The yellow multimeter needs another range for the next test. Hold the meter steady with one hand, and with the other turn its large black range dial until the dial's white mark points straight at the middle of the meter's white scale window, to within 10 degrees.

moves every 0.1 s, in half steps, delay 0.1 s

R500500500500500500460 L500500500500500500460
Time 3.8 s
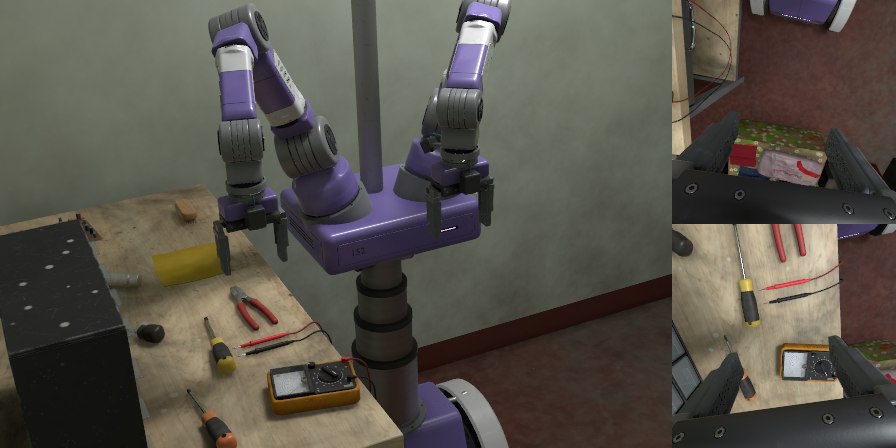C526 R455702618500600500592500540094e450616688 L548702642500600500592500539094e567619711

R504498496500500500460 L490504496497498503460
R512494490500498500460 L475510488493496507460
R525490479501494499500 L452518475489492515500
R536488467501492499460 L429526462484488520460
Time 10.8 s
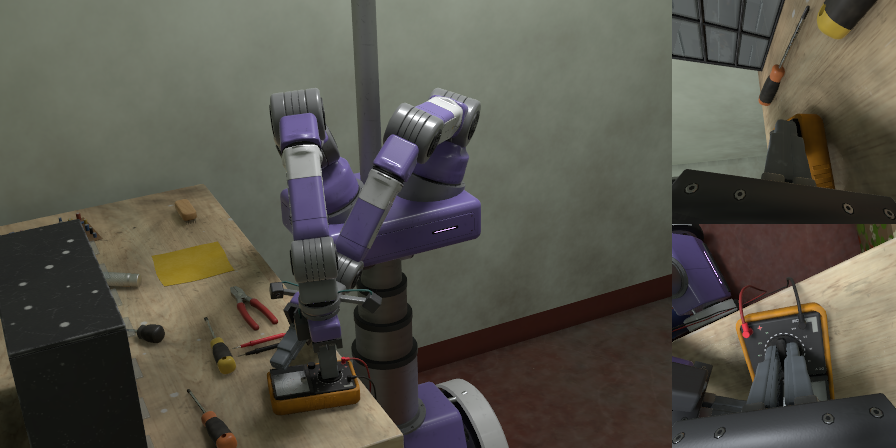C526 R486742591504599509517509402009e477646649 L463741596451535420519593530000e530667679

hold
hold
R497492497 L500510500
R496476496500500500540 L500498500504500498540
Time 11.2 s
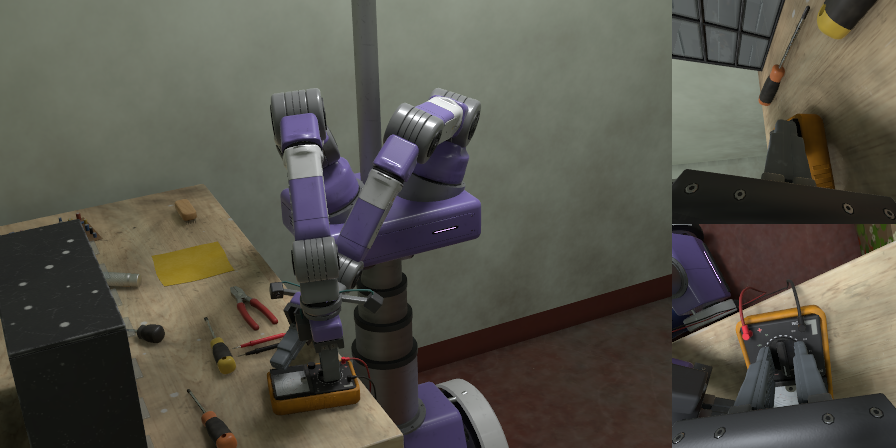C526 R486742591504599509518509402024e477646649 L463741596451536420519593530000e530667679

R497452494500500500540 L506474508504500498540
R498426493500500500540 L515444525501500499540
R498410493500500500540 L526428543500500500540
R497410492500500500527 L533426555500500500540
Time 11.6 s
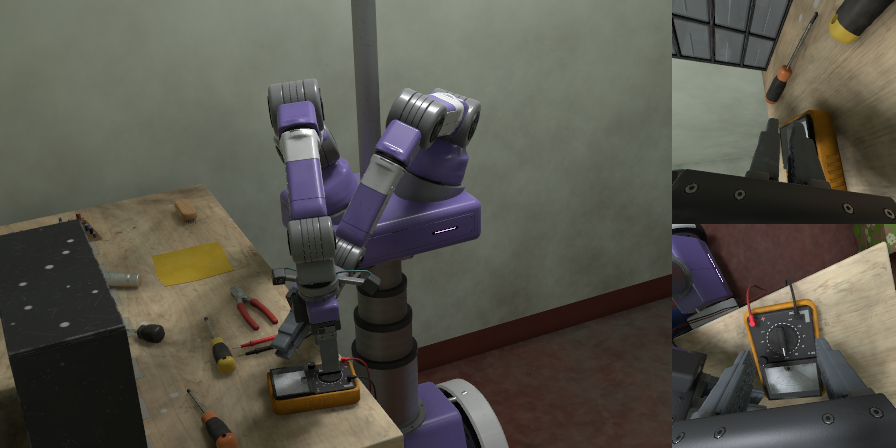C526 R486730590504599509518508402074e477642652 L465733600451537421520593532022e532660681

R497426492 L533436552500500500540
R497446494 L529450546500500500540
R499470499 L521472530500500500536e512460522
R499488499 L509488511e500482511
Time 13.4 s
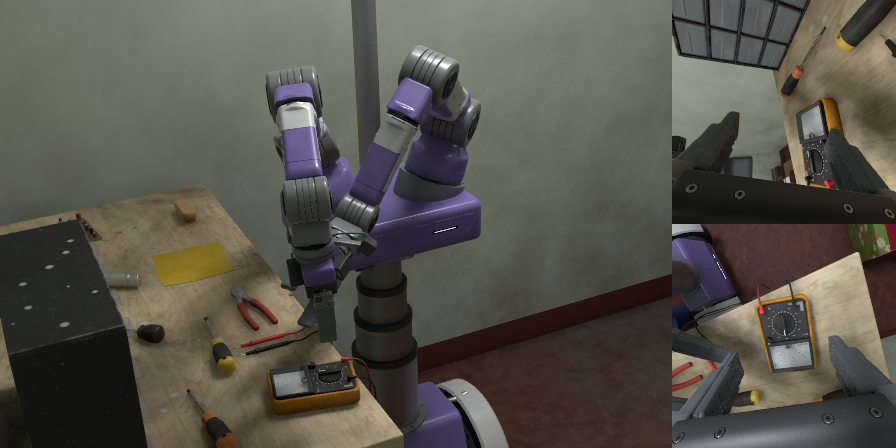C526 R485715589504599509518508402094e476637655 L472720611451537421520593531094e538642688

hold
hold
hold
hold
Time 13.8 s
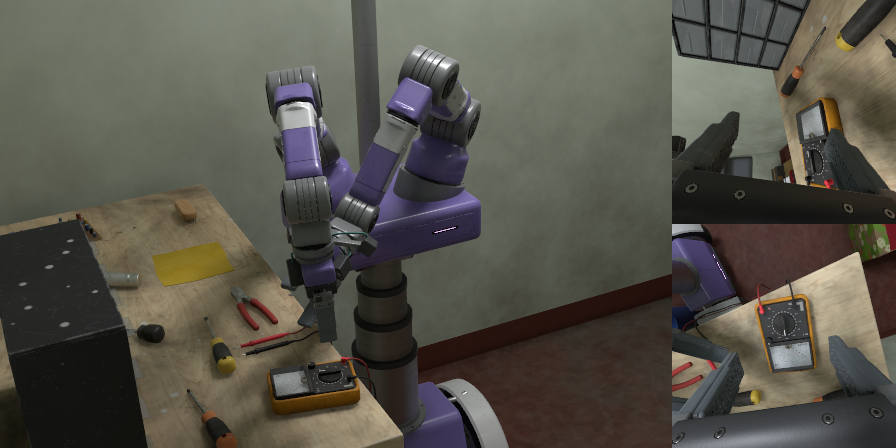C526 R485715589504599509518508402094e476637655 L472720611451537421520593531094e538642688

done
